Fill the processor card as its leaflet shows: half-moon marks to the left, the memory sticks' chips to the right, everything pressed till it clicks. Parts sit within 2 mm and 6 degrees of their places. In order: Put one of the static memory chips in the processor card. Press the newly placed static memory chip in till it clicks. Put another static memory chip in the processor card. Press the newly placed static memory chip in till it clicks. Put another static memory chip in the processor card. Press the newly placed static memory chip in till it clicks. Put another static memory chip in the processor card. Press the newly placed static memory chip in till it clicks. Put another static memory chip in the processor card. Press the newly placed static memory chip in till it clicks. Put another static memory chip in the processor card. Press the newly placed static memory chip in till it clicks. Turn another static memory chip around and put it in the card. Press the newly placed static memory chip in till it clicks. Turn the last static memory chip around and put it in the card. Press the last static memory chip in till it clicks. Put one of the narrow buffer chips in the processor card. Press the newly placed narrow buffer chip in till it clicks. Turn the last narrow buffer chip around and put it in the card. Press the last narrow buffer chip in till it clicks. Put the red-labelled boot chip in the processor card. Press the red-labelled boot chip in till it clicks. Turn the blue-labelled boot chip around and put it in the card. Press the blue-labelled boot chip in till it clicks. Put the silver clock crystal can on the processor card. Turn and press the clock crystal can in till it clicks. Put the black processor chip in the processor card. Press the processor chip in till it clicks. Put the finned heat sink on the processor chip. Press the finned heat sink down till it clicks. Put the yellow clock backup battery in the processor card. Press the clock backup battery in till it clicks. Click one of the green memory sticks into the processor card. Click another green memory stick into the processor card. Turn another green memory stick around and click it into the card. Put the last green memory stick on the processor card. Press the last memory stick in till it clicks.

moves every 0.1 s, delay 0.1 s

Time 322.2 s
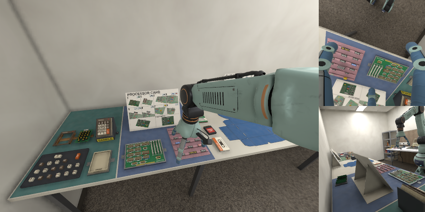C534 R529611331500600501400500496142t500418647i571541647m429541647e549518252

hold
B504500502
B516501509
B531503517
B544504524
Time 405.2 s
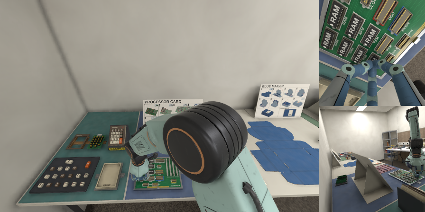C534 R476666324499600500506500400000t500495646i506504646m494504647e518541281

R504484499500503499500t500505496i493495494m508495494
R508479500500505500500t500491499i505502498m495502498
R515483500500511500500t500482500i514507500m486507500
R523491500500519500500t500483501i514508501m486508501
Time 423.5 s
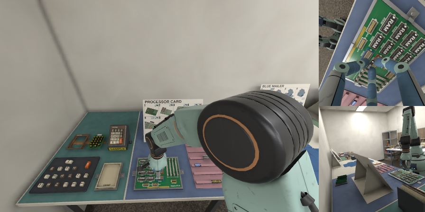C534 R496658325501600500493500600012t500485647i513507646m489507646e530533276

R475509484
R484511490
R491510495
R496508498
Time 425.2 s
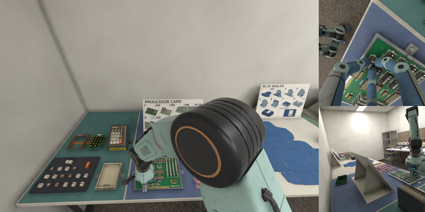C534 R483667318500600500492500600012t500485647i513507646m489507646e521537278

Rt500497500i503502500m497501500
hold
Ri502501500m498501500
R500499500m499501500
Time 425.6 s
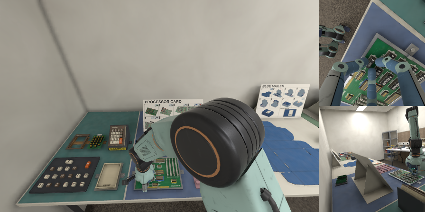C534 R483667318500600500492500600017t500483647i515509646m487508646e521538278

R500495500m499501500
R500492500m499501501
R500493500
Ri500500501
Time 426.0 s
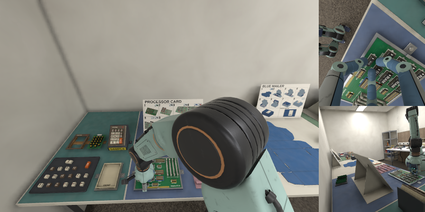C534 R483665318500600501492499600019t500482647i515509646m485509646e522537277

hold
hold
R500500499t500506500i495497500m505497500
R500500498
Rt500506500i495497500m505497500
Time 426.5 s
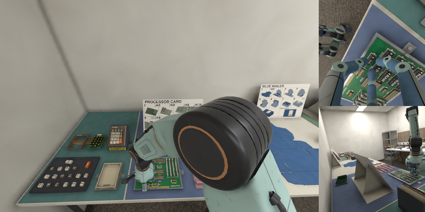C534 R483664317500600500492500600018t500483647i515509647m486509647e522536277

Rt500506499i495497499m505497499
Rt500506500i495497500m505497500
Rt500506500i495497500m505497500
Rt500504500i496497500m505497500
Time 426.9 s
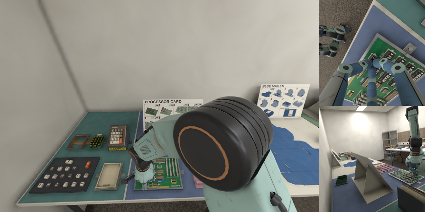C534 R483664317500600500492500600002t500492647i509505647m492505647e522536276

Rt500504498i496498498m504497498
R500503500t500506497i493496496m507496496
R500506500
R500507500t500506497
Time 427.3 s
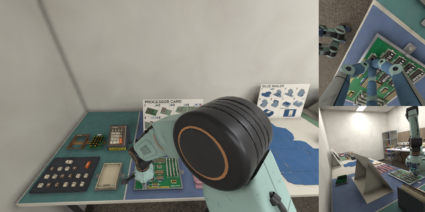C534 R483665317500600500492500600000t500493647i507504647m493504648e522536277

R500506499
R500507499
R500509499
R500510499m506497497
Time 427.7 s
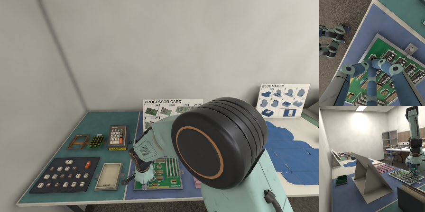C534 R482666317500600501492499600000t500493647i507504647m494504647e521537277

R500511499t500505497
Ri495498498
Rt500509495i490495495m511495495
Rt500514493i485492491m515492491
Rm516492491
hold
R500506499
R500497499
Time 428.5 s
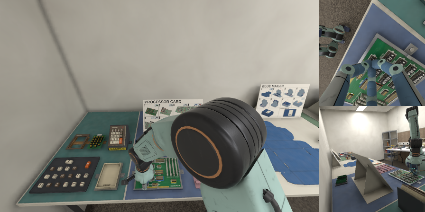C534 R482666318500600501492499600000t500494647i506503646m494503646e521537278

R501488500t500511494i487493492m513493492
R504480501t500501497i497498496m503497496
R510480504t500490499i507504499m492504499
R517488508t500486500i511506500m489506500
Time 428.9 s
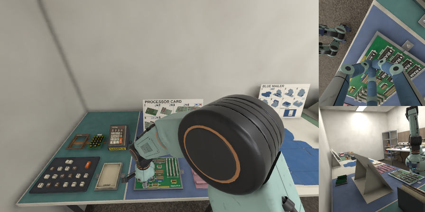C534 R484660318500600501492499600000t500493646i507504646m493504646e523535275

R525494513
R535498517
R544500521500501500500
R549500524
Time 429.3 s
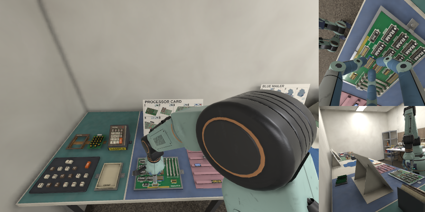C534 R497658324500600500492500600023t500480647i517510646m483510646e530532275

R553500526500501500500
R554500526
R554500526
R553501526
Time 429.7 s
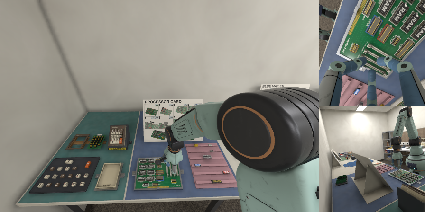C534 R520658335499600500494500600024t500480647i517510646m483510647e539532278

R553501526500501499500
R554500526
R555500526501501500500
R553500526
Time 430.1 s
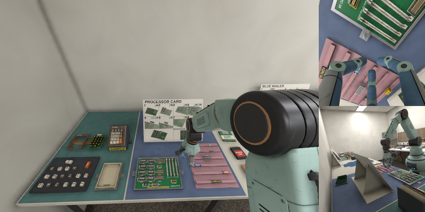C534 R544658346499600500495500600024t500480647i517510646m483510647e548535284

R554501527500501499500
R554501526500501499500
R552501525
R546500522
